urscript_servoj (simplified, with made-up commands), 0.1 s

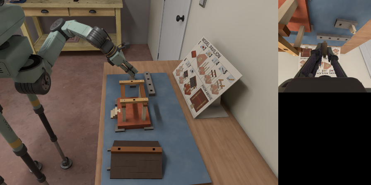R joints -82 106 62 133 96 81 -65, 679 79 174, 63 9 -77, -14 99 0, 15. Torso joints 601. Base. Camera 614 -676 670, 11 76 -65, 99 -11 3
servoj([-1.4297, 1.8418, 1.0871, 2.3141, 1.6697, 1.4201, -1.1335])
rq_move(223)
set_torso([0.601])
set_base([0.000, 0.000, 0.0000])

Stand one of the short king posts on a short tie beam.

servoj([-1.3391, 1.9243, 1.0161, 2.2706, 1.5851, 1.4639, -1.1822])
rq_move(255)
set_base([0.000, 0.000, 0.0001])
